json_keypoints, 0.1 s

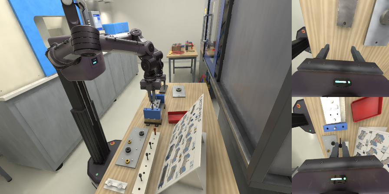R 511 -147 217, -1 -1 -100, 100 -8 0, 10. L 510 263 89, 0 0 -100, 100 -6 0, 72. Base. Camera 644 -829 624, -21 85 -49, 98 18 -10
{"right": {"points": [511.7, -145.5, 336.8, 496.0, -146.0, 216.9, 526.3, -148.4, 216.7]}, "left": {"points": [509.9, 262.5, 209.1, 555.8, 259.9, 89.1, 464.1, 265.5, 89.0]}, "base": [0.0, 0.0, 0.000]}

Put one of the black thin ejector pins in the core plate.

{"right": {"points": [504.7, -95.8, 346.2, 494.6, -97.5, 226.2, 515.0, -99.1, 226.3]}, "left": {"points": [509.6, 262.7, 209.4, 555.6, 260.2, 89.4, 463.9, 265.8, 89.3]}}
